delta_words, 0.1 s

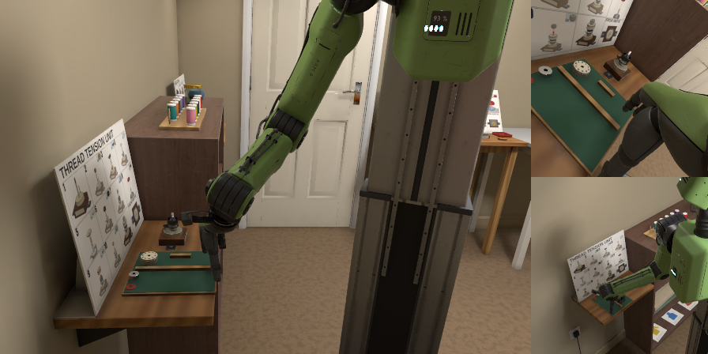R -101 464 735, 1 100 -1, -35 1 94, 72, tips 15 -12 123, 15 105 124, 6 44 74, -10 40 66. Base. Camera 516, 1 34 94, 100 -4 0

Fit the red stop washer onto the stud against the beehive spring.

R right 0 tipaway 0 close 1t500501501i500500500m500500500r500500499 B500500543
